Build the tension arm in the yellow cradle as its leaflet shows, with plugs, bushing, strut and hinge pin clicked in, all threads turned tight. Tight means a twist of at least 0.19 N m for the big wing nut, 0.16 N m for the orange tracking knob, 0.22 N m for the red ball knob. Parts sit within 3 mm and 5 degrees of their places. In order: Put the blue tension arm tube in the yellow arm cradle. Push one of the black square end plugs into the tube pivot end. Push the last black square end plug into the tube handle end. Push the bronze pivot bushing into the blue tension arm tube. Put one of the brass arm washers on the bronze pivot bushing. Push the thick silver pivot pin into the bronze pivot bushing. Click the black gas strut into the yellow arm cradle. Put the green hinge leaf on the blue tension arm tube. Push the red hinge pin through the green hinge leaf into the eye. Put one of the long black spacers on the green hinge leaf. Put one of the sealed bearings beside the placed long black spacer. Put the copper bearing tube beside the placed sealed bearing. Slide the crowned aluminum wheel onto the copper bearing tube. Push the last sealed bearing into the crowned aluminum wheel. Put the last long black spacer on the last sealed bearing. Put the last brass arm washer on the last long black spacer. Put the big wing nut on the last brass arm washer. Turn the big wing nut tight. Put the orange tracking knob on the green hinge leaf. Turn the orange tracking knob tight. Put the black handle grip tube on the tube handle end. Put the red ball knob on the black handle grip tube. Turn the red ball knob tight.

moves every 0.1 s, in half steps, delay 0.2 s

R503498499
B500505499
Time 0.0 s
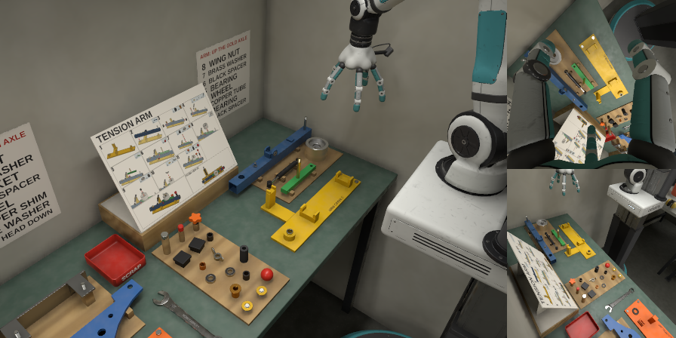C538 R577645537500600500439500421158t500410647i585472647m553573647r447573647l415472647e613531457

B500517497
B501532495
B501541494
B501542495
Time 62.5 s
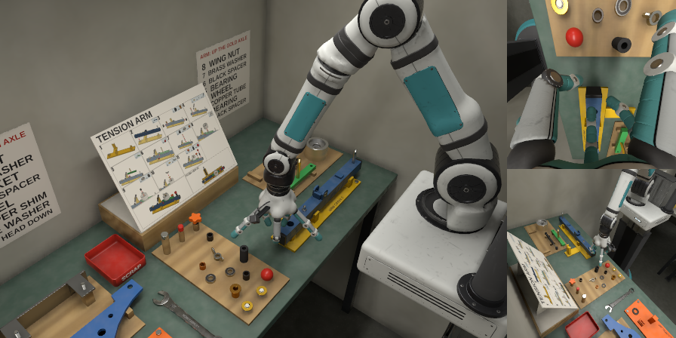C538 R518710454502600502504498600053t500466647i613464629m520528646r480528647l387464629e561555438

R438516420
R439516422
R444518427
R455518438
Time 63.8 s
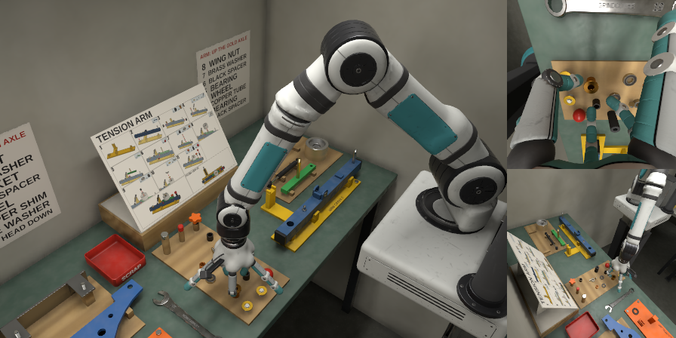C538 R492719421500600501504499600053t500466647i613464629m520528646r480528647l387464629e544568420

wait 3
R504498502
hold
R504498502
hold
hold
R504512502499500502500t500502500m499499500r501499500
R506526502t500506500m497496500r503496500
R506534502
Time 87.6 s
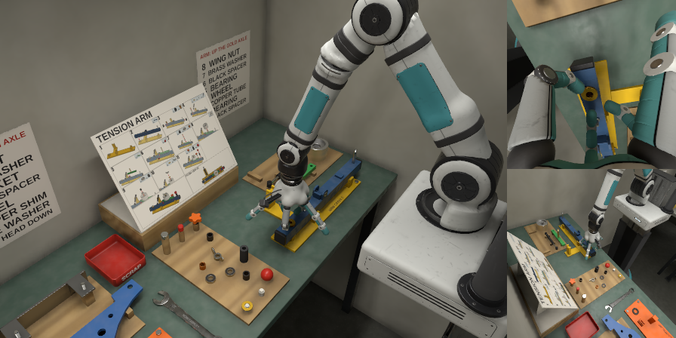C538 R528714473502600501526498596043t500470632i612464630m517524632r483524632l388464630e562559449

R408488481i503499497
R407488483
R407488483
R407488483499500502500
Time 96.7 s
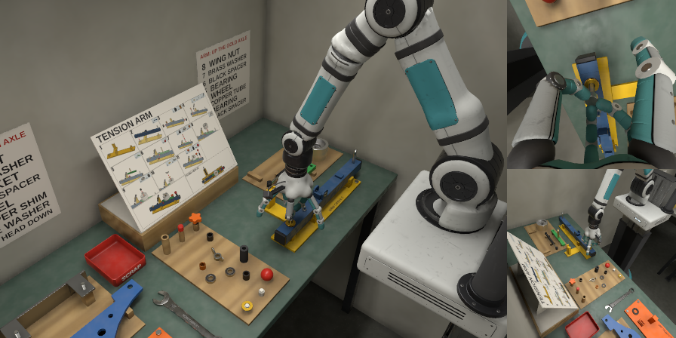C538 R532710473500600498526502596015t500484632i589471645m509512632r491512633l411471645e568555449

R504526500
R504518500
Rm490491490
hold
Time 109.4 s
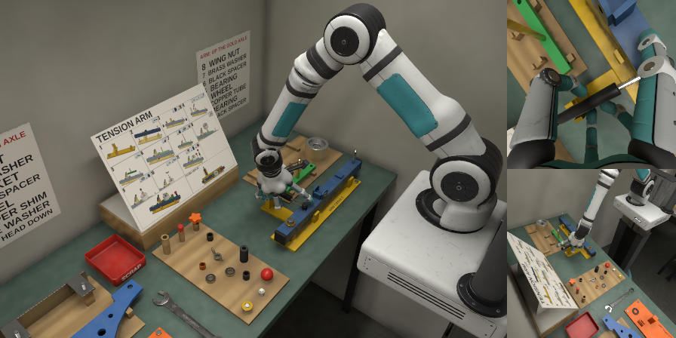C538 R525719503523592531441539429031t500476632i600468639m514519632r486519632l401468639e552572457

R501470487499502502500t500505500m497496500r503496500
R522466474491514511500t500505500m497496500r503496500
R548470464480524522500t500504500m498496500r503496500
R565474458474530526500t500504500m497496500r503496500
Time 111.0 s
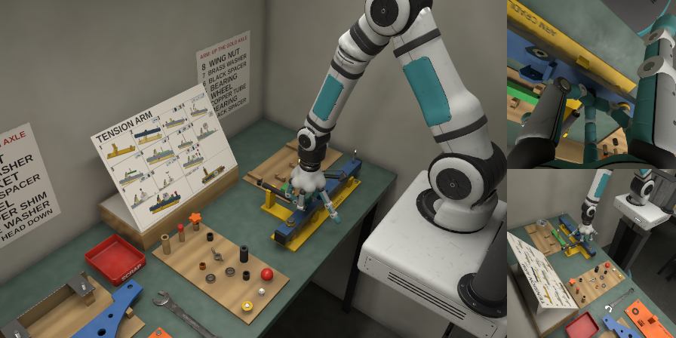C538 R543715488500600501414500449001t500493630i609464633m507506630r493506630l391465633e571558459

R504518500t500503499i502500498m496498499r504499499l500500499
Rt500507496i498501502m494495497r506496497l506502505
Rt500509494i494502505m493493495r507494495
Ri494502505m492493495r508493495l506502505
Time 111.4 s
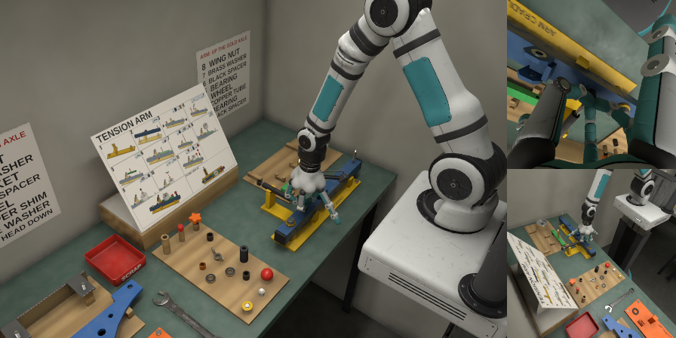C538 R543715488500600501414500449001t500493628i609465633m507506629r493506629l391464632e570559459

Ri494502505l506502505
Rt500506496i495502504m493494496r507495496l506502504
Rm493495496l506502504
R506514500t500505497m494495497r506495497
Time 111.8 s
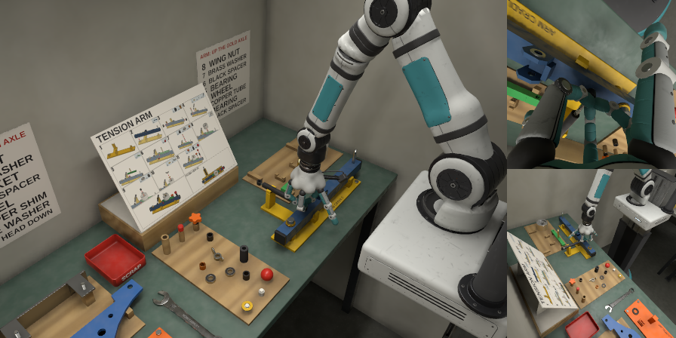C538 R543715487500600501414500449000t500495628i603467638m507506628r493505628l398466638e570559459

R506500500t500501499i502499498m496499499r504499499l499500499
R507482505498504499500t500491502i508497494m502506502r498507502l491497494
R506464522500526500500t500483504m506512503r494512503l488496491
R504452541500552500500t500484504i508497494m506512503r493512503l489497491
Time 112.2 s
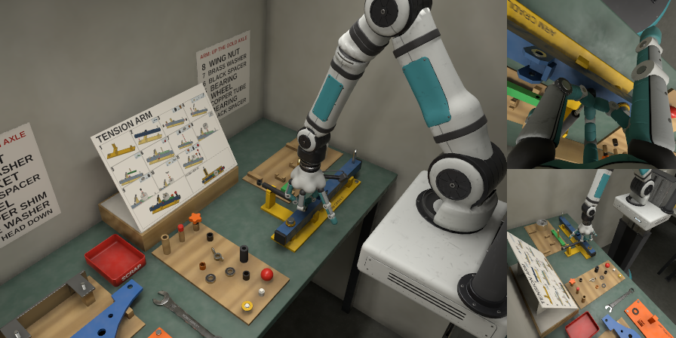C538 R543715488500600500414500449000t500494629i600468640m507506630r493505629l401468640e571559459

R505462556500572500500m505508502l495499496
R503476566500582500500i504499496l496499496
R503486571500586500500i505498495
R503488571500586500500l497499497
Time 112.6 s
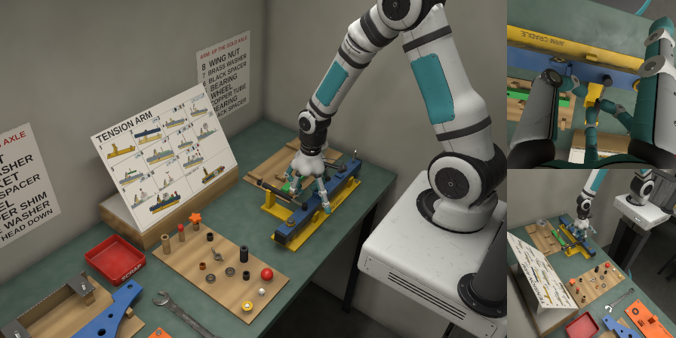C538 R544707498500600500400500490029t500477633i608465634m513518632r487517632l391465632e576555458

R504486569500586500500
R504486567502588501500
R504488569502588501500i501500499
R504488569500586500500
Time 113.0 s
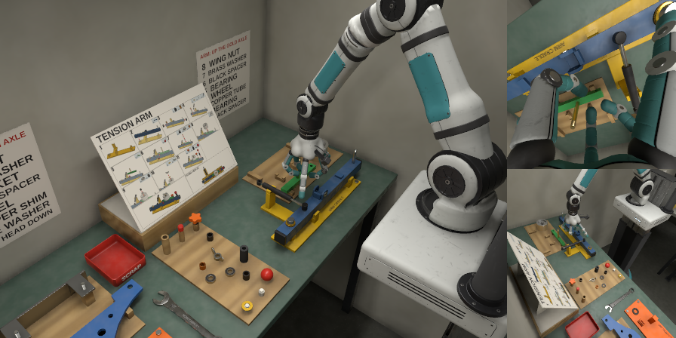C538 R544704513500600500416500554030t500477633i612463630m514519632r486518632l387464629e578558464

R503488566500584500500
R503492560500578500500
R502498551502566501500
R503506540502552501500
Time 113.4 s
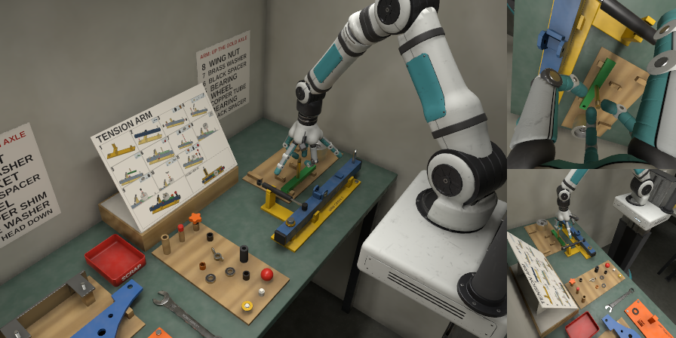C538 R544702528500600499467501594030t500477633i613463629m514519632r486518632l387464629e579562470

R504508528500536500500
R502510516500524500500
R501506507502512501500
hold
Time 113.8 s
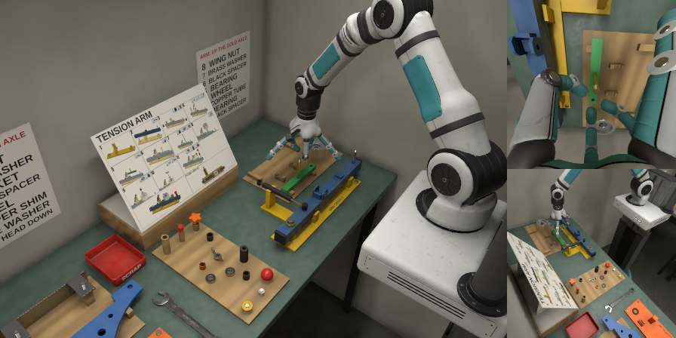C538 R545703537500600499502501600030t500477633i613463629m514519632r486518632l387464629e579566475

hold
hold
hold
hold
hold
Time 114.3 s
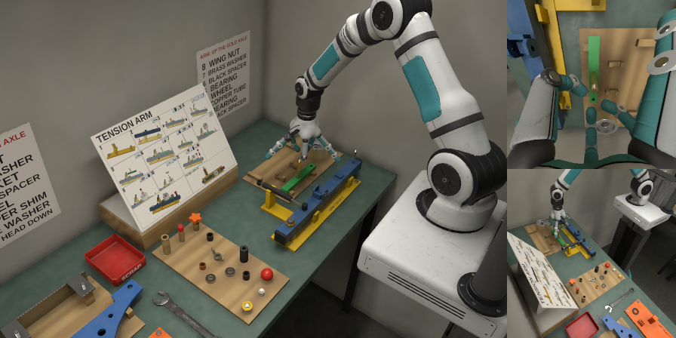C538 R545704537500600500505500600030t500477633i613463629m514519632r486518632l387464629e579567476

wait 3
R501500498
hold
R501498498
hold
R501500498t500501500m499499500r501499500
R501512498t500505500m497496500r503496500
R498528499
R496542500t500505500m497496500r503496500
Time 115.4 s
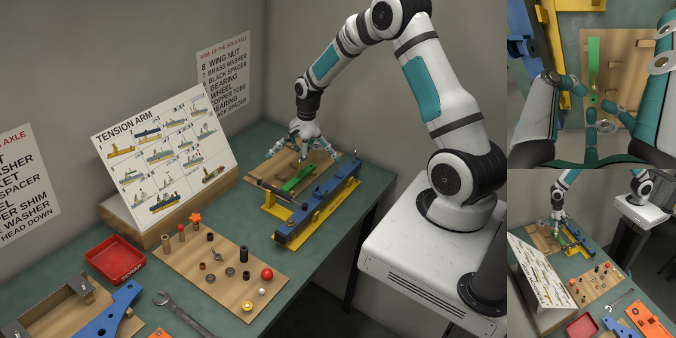C538 R544704537500600500505500600030t500477633i613463629m513519632r486518632l387464629e578567476

R494552500t500505500m497496500r503496500
R496552498t500505500m497496500r503496500
R498546499t500505500m497496500r503496500
R499534497t500505500m497496500r503496500
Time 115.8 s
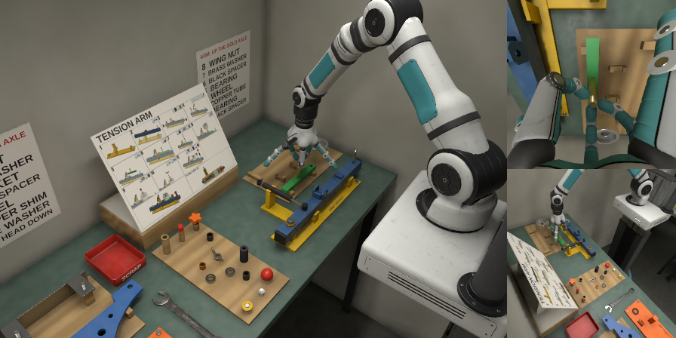C538 R543713537500600500505500600018t500483633i613463629m510514633r490513633l387464629e576573480

R501522498t500505500m497496500r501500500
R502510496t500502498m499498498r502498497
R502504496t500508492i497501503m495493493r507492492l504501504
Rt500514486i495502504m491488487r510486487l506502505
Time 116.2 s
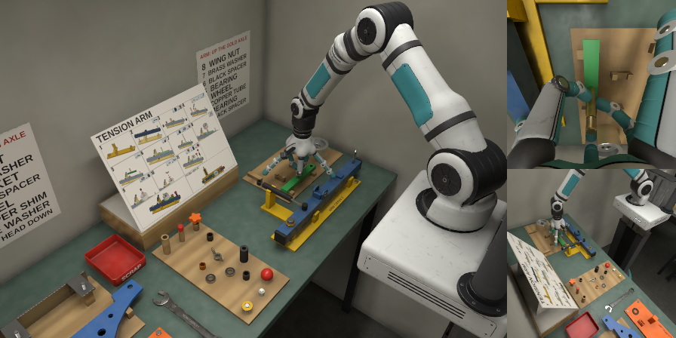C538 R543721537500600500505500600009t500489633i613463629m507510634r491511634l387464629e574578483

Rt500516486i494502505m490486486r511485486
Rt500515487i494502505m490488487r510486487l506502505
Ri494502505
Rt500515486i494502504m489487486r511485486l506502505
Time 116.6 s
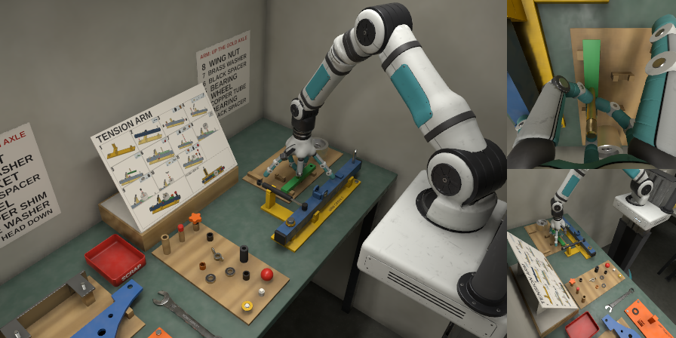C538 R543722537500600500505500600008t500490631i608465633m507510632r492511632l388464630e573578483

Ri494502504
R501498498i494502504
R501486498i493502504
R503470499t500514488i493502504m490488488r510486488
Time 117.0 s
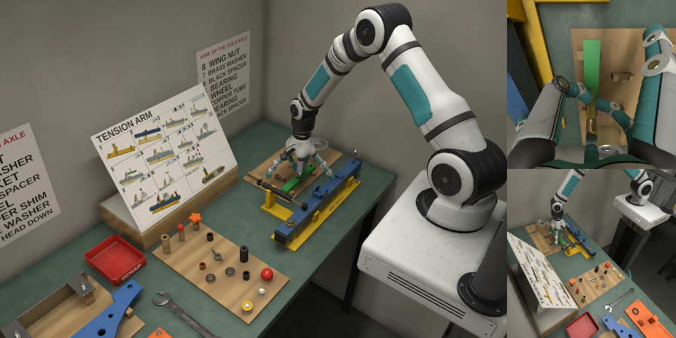C538 R543722537501600500505500600008t500490631i601467638m507510632r492511632l389464630e573578483

R514452493502500505500t500516486i494502503m489487486r511485485l506501505
R529442482504502506500i495502503l506502505
R545432469508502508500t500516485i496501502l506502504
R558430459509502510500i497501502l506502504
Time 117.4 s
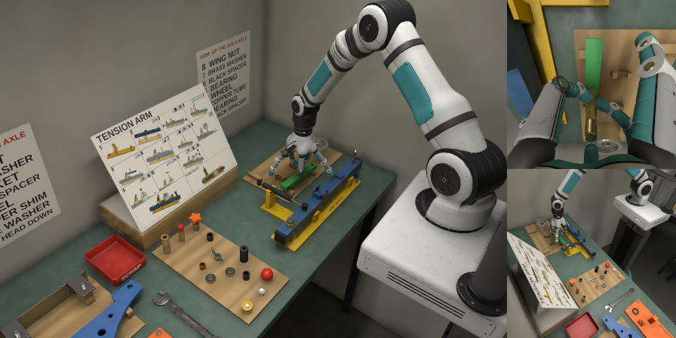C538 R544717536499600500505500600007t500490632i593470643m507510632r492510633l394466635e575574481

R564432455508502512500l507502504
R565436454508504512500l507502504
R565448454509504510500l507502504
R562462455509502510500l507502503
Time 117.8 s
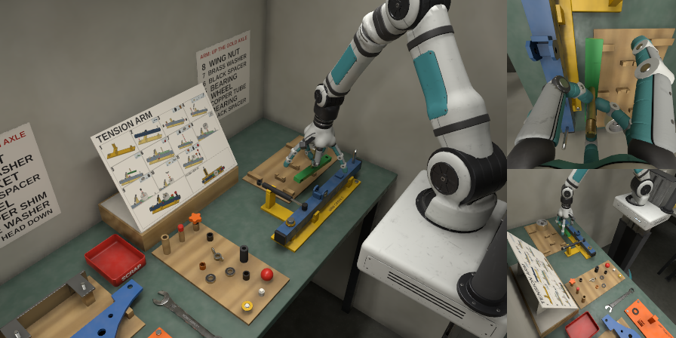C538 R555703528492599506507495600007t500490632i590471645m507510632r492510633l402468640e586558470

R551488465507502509500
R539512475506502507500
R521522485
R509518493
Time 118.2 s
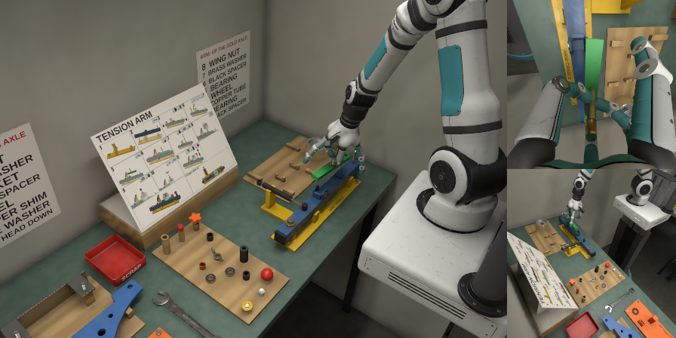C538 R568696519483598513510489599007t500490632i589471645m507510632r492510633l410471644e596549459

R503510497
hold
hold
hold
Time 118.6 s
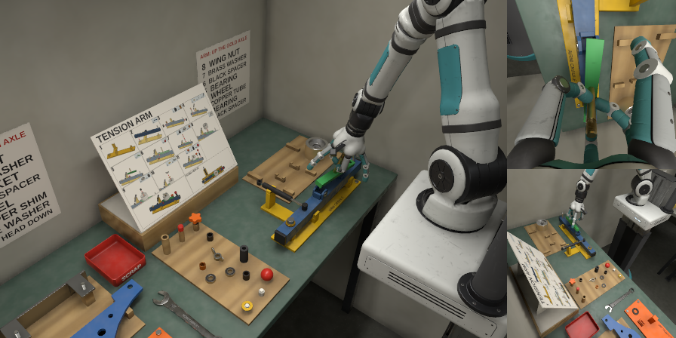C538 R571700518482597514510488599007t500490632i589471645m507510632r492510633l411471645e597550461

hold
hold
hold
R501498498503496497500
R500502500506492496500
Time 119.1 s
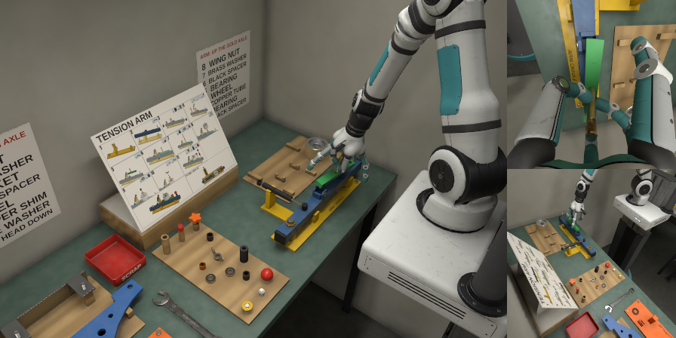C538 R571700518482597514510488599007t500490632i589471645m507510632r492510633l411471645e597550461

R500504500505492498500
R502506501505494498500
R503506499504492500500
R501502498503490499500
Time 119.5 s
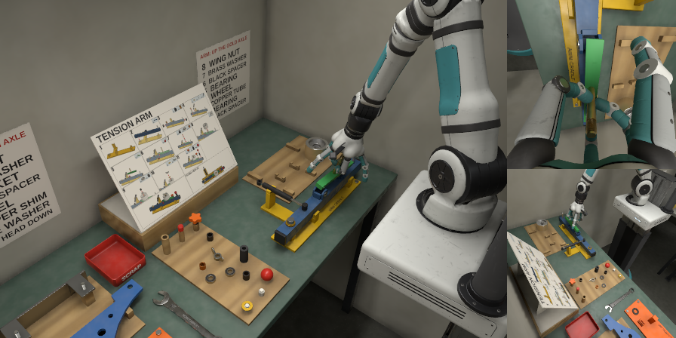C538 R570702518484597516505485599007t500490632i589471645m507510632r492510633l411471645e596551462

R501498498503486497500
R498498499502482496500
R497498501497488492500
R497498503492496488500m490487486r513486483
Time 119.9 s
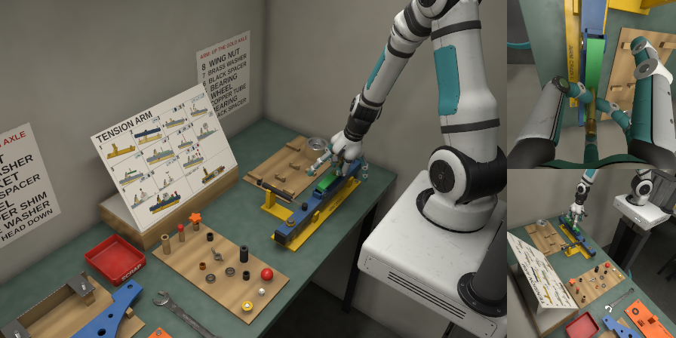C538 R570703518484597517496483598007t500490632i589471645m506510632r491510633l411471645e595552463

R495500502489500485500
R494502504487502484500
R494504504489502485500
R497506503492502488500
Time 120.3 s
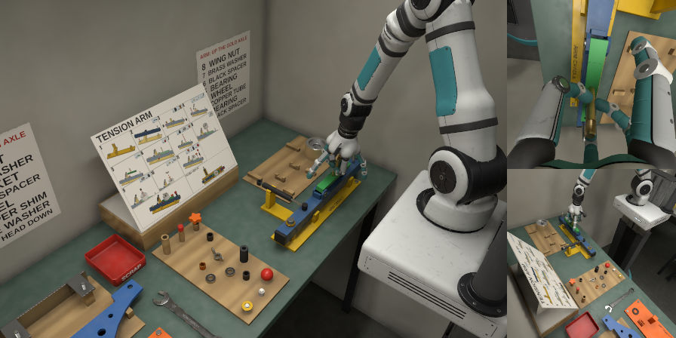C538 R569704519493599509491490599007t500490632i589471645m506510632r491510633l411471645e593553465

R498506499495504491500
R499506497
R498502495500502500500
R497498492
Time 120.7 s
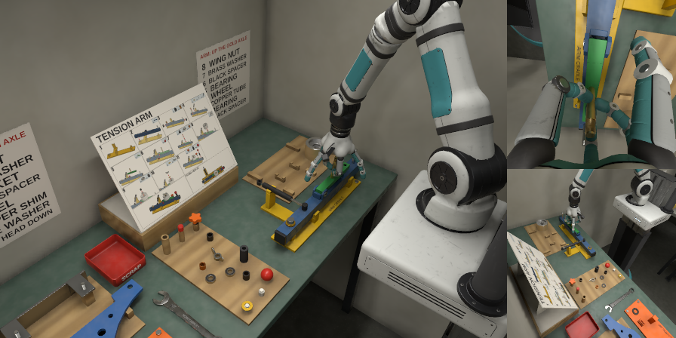C538 R568707519501600503493497600007t500490632i589471645m506510632r492510633l411471645e589557468

R499496493
hold
hold
Rt500498498i498501500m504505500r498503499l505502501
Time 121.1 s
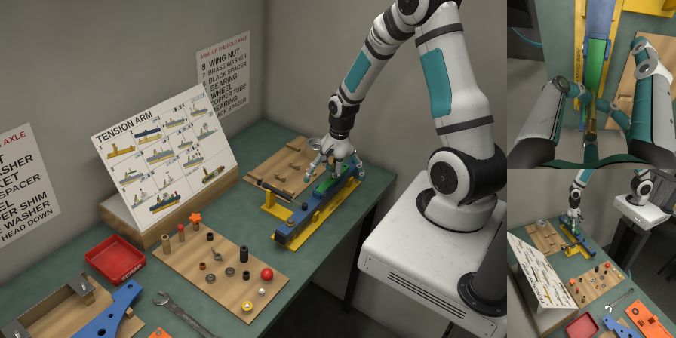C538 R568707519501600503493497600007t500490632i589471645m506510632r492510633l411471645e588557469

Rt500490497i487504505m504506499r496506499l516505505
Ri483506506m504506499r496506499l517506506
Rt500488502i483506505m506508502r495507500l517506504
R501502498t500482507i482506504m509511507r492512507l518506503
Rt500482508i482506503m506507506r495507506l518506502
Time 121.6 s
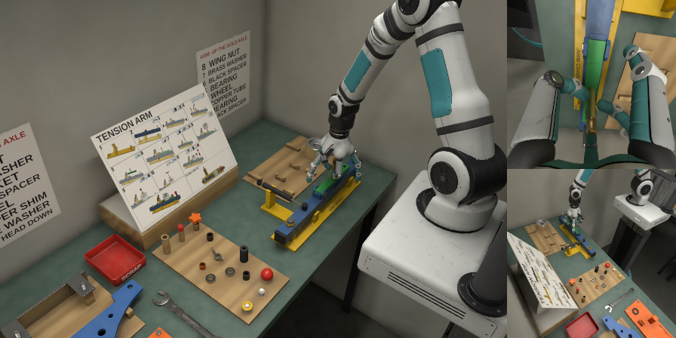C538 R568707518501600503493497600022t500481629i576475650m510515631r488515632l426476650e588557468

Rt500487506i482506502m502502504r499502504l518505501
Rt500494504i482506500m500500503r501499503l518505500
Rt500494505i482506499m500499503r501499503l517505499
Rt500489507i482505498m501500503r500501503l517506497
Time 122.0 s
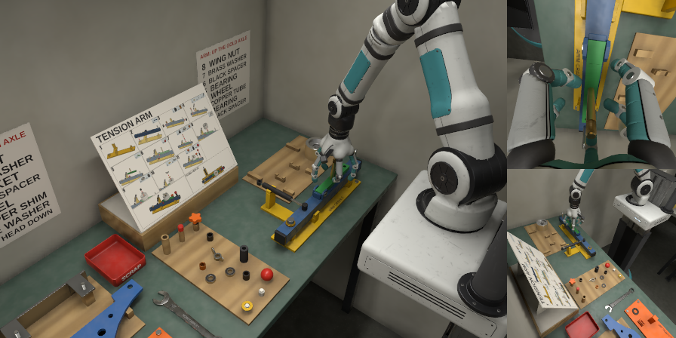C538 R567707518501600503493497600047t500462639i555483653m516523638r483523638l447483652e588557469

Rt500491506i483505497m501501503r499502503l517506496
Ri485505496m501502503r498503503l515505496
R503496499i489504496m502503503r498503503l511504497
R503482499i492503496m502503503r498503503
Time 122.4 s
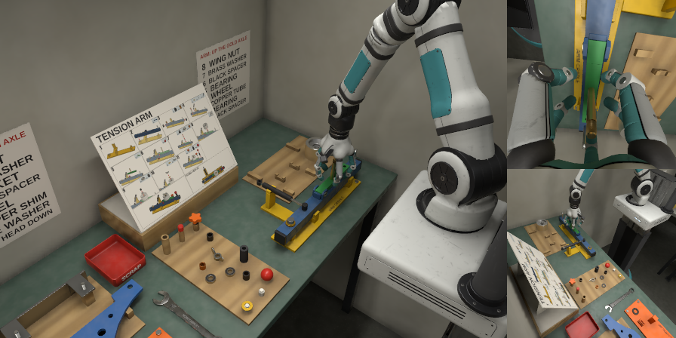C538 R568707518501600503493497600056t500452646i533489651m517524642r483524642l468490649e588557469

R503464499m502503503r498503503
R501442498
R499426497
R486418492495498496500
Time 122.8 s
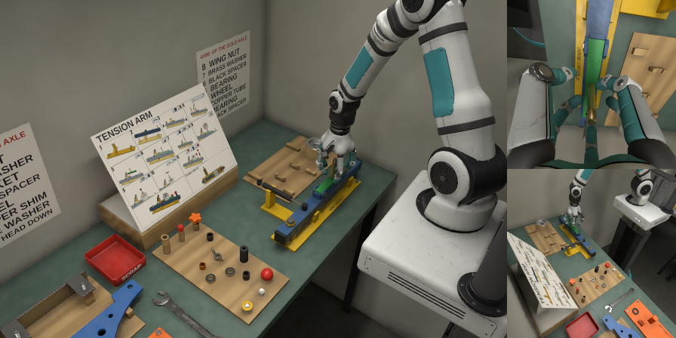C538 R568702518501600503493497600062t500451646i524493647m520527646r480528646l476493646e589555466

R467424486492496494500
R438454476488492493500
R417486465484486491500
R408508461484484491500
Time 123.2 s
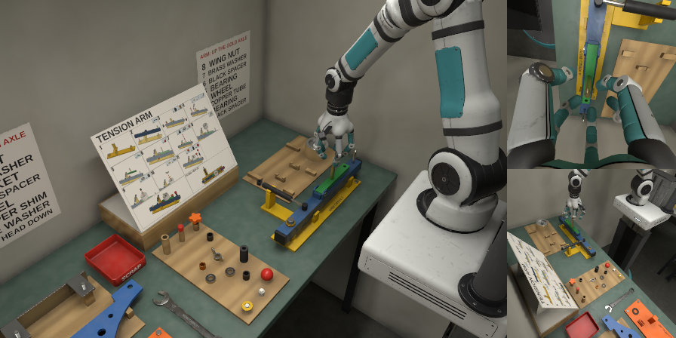C538 R562686516503600499491501600063t500451646i523493646m520528646r479528646l476493646e592548456

R408518461488486493500
R410522460493486497500
R411520458495486502500
R411520458500486506500
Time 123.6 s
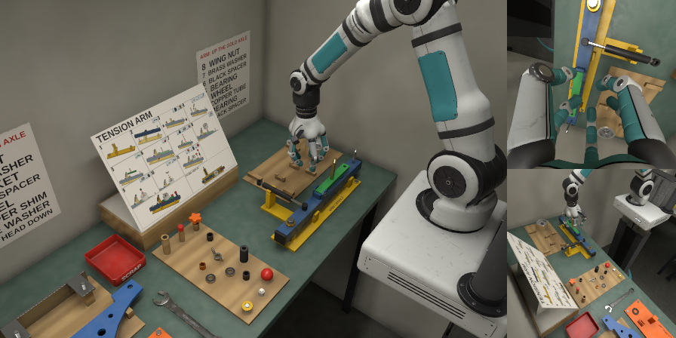C538 R542688508511599490480512597063t500451646i523493646m520528646r479528646l476493646e581552457

R413520459503486508500
R413520459503484508500
R410520460504484510500
R410520460510486513500
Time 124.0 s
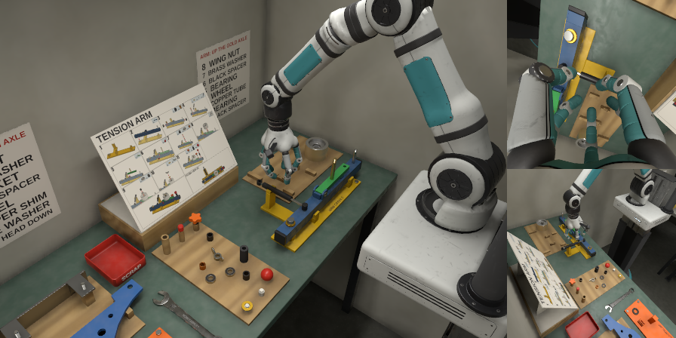C538 R522693498509599492469511594063t500451646i523493646m520528646r479528646l476493646e570557456

R413518459515486515500
R414518457520484519500
R414520457523484523500
R415520460525486523500
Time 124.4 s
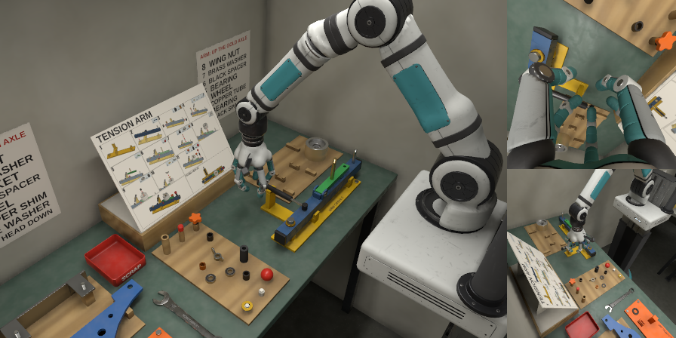C538 R501698490500600501458499591063t500451646i523493646m520528646r479528646l476493646e561561452

R419518461526486522500
R433516468525488519500
R448512474521492517500
R459510478519494517500
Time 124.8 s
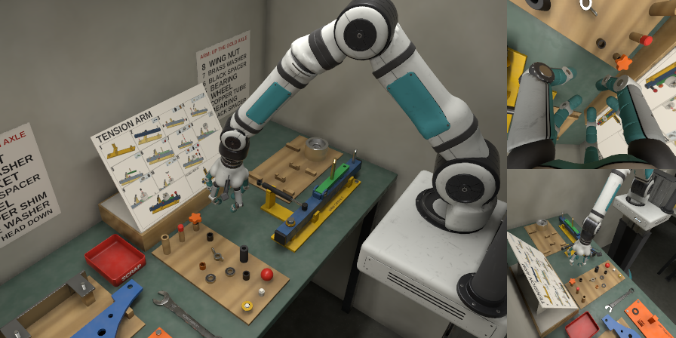C538 R481702481484597519450475583063t500451646i523493646m520528646r480528646l476493646e553564444

R467506482520494515500
R470506483519494512500
R469506485517496511500
R467506486517496511500
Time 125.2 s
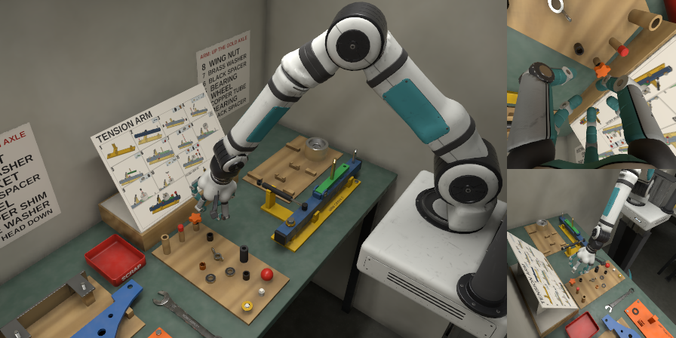C538 R472705477473591532449458575063t500451646i523493646m520528646r480528646l476493646e548566439

R468506484518494514500
R467508482520494515500
R463510480522494516500
R457512480525494517500
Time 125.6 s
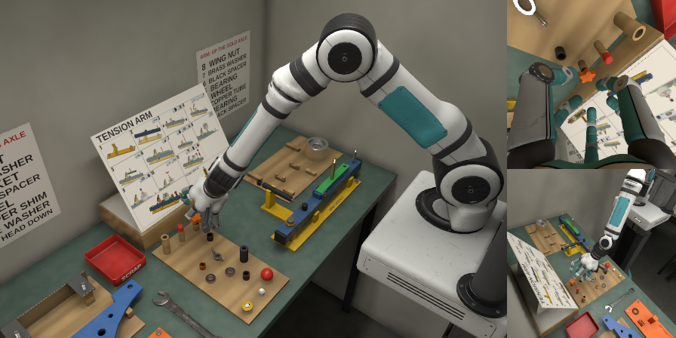C538 R464707474464583543451444567063t500451646i523493646m520528646r480528646l476493646e544570435

R460510481523494516500
R468510482518496514500
R480508490513496510500
R487506495510498506500
